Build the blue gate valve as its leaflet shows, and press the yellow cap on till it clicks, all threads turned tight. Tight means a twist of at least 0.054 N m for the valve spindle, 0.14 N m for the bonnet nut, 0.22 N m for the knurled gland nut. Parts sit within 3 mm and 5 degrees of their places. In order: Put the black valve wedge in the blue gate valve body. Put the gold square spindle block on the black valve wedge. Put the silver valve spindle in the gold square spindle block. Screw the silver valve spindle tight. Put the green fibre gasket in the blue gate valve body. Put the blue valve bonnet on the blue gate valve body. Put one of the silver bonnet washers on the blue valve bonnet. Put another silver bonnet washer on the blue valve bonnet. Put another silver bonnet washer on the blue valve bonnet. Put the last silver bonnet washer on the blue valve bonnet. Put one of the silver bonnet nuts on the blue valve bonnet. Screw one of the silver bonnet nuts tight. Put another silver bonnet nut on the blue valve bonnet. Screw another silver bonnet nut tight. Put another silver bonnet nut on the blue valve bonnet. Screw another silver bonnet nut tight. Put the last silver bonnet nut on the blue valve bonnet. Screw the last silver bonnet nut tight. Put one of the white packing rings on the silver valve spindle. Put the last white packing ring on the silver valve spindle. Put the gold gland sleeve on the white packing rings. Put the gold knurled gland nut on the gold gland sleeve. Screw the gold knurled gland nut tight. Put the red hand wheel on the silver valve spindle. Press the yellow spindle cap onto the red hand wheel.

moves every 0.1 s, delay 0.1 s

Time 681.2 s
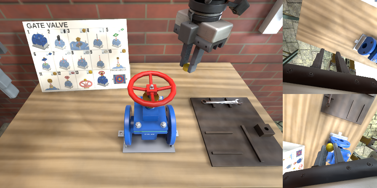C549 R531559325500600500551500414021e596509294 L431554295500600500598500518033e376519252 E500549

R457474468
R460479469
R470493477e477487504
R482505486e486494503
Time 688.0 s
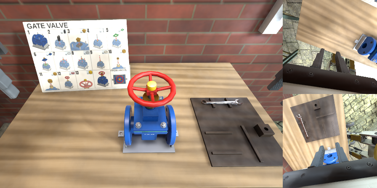C549 R573555296500600500501500400033e628520255 L431555295500600500598500518033e376519252 E500549

hold
hold
hold
hold
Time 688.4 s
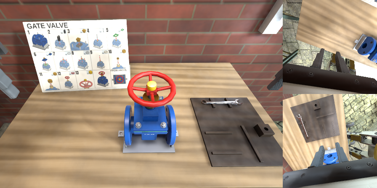C549 R573555296500600500501500400033e628520255 L431555295500600500598500518033e376519252 E500549

hold
hold
hold
hold
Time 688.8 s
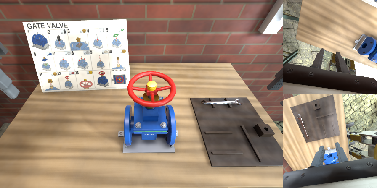C549 R573555296500600500501500400033e628520255 L431555295500600500598500518033e376519252 E500549

done
